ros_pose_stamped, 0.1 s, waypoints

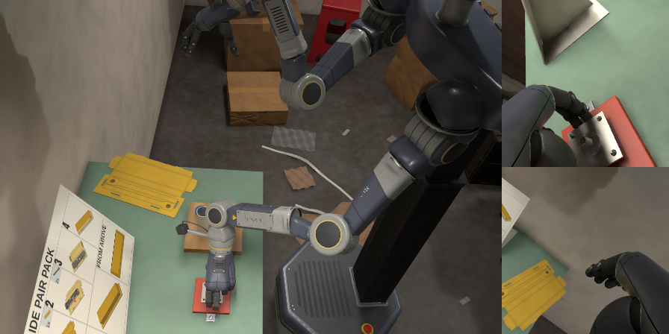R 542 -116 519, 0 0 -100, 100 0 0, 96, tips 15 -12 123, 21 106 124, 4 106 125, -13 107 122, -28 104 102. L 536 287 30, 0 1 -100, -6 -100 -1, 54, tips 15 -13 124, 24 -82 125, 7 -83 125, -10 -43 56, -22 -42 51. Base. Camera 546 842 1173, -9 -66 -75, -100 6 7
right_pose: {position: {x: 0.5415, y: -0.1162, z: 0.5189}, orientation: {x: -0.707, y: -0.707, z: 0.001, w: 0.000}}
right_gripper: {position: 0.0960}
right_thumb: {thumb_x: 0.0149, thumb_y: -0.0120, thumb_z: 0.1231}
right_index: {index_x: 0.0211, index_y: 0.1057, index_z: 0.1242}
right_middle: {middle_x: 0.0039, middle_y: 0.1063, middle_z: 0.1253}
right_ring: {ring_x: -0.0126, ring_y: 0.1067, ring_z: 0.1216}
right_little: {little_x: -0.0282, little_y: 0.1044, little_z: 0.1022}
left_pose: {position: {x: 0.5358, y: 0.2867, z: 0.0304}, orientation: {x: -1.000, y: 0.028, z: -0.001, w: 0.005}}
left_gripper: {position: 0.0541}
left_thumb: {thumb_x: 0.0153, thumb_y: -0.0134, thumb_z: 0.1243}
left_index: {index_x: 0.0241, index_y: -0.0822, index_z: 0.1255}
left_middle: {middle_x: 0.0067, middle_y: -0.0829, middle_z: 0.1251}
left_ring: {ring_x: -0.0100, ring_y: -0.0431, ring_z: 0.0559}
left_little: {little_x: -0.0216, little_y: -0.0417, little_z: 0.0509}
base: {forward: 0.0000, left: 0.0000, turn_left: 0.000}

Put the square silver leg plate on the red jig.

right_pose: {position: {x: 0.5416, y: -0.1167, z: 0.5189}, orientation: {x: -0.707, y: -0.707, z: 0.001, w: 0.000}}
left_pose: {position: {x: 0.5358, y: 0.2867, z: 0.0324}, orientation: {x: -1.000, y: 0.027, z: -0.001, w: 0.005}}
left_gripper: {position: 0.0573}
left_thumb: {thumb_x: 0.0153, thumb_y: -0.0104, thumb_z: 0.1243}
left_index: {index_x: 0.0241, index_y: -0.0842, index_z: 0.1255}
left_middle: {middle_x: 0.0067, middle_y: -0.0849, middle_z: 0.1251}
left_ring: {ring_x: -0.0101, ring_y: -0.0434, ring_z: 0.0557}
left_little: {little_x: -0.0209, little_y: -0.0409, little_z: 0.0514}
base: {forward: -0.0005, left: 0.0000, turn_left: 0.000}
